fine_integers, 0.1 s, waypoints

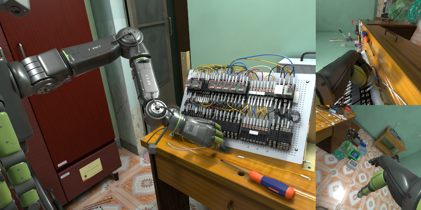R 521 32 295, 0 0 -100, 100 0 0, 96, tips 15 -12 123, 21 106 124, 4 106 125, -13 107 122, -28 104 102. L 468 537 32, 18 74 -65, -98 16 -9, 0, tips 21 -44 80, 17 -47 124, 6 -43 75, -10 -40 66, -22 -39 59. Camera 767 28 425, -68 63 -38, 71 69 -12
52142,3211,29525,-22230,-22198,37,9600,1493,-1201,12307,2112,10563,12425,394,10631,12533,-1256,10666,12163,-2816,10434,10224,46810,53748,3184,-15641,17583,6197,0,2126,-4441,8013,1732,-4700,12426,629,-4307,7487,-1016,-4013,6596,-2207,-3913,5940

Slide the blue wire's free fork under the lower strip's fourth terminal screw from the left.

52179,3183,29508,-22227,-22199,23,9600,1492,-1200,12307,2112,10562,12425,393,10631,12533,-1256,10666,12164,-2816,10434,10224,46723,53807,3029,-15687,17475,6283,0,2156,-4464,8050,1689,-4771,12395,634,-4319,7520,-1014,-3974,6643,-2224,-3862,5942
